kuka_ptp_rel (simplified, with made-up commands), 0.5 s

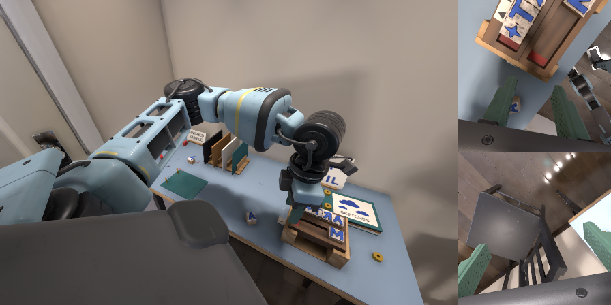R joints 158 43 -89 109 -53 106 -108, 388 -190 324, 0 0 -100, 0 100 0, 110. L joints 134 48 -97 120 -81 89 28, 437 200 111, 1 1 -100, -68 -73 -1, 41. Torso joints 374. Base. Head 57 35. Camera 173 74 454, 44 69 -57, 84 -54 0

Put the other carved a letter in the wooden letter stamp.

R: PTP_REL {A1 0.13, A2 0.00, A3 0.08, A4 -0.15, A5 0.07, A6 0.15, A7 -0.06}
L: PTP_REL {A1 -0.59, A2 16.62, A3 -5.00, A4 11.06, A5 -5.53, A6 -2.03, A7 11.48}
SET_torso({t1 -1.2})
